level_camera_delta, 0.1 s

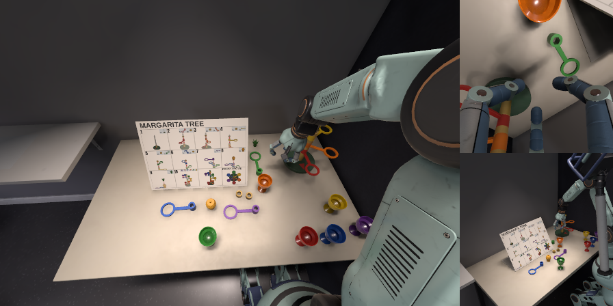R 217 529 412, -8 98 17, -45 -18 88, 47, tips 0 -27 147, 29 17 146, -30 17 147. Base. Camera 666, 0 79 62, 100 0 0

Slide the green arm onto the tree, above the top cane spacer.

R471525495492459494499t500500500i500500500m500500500 B500500500
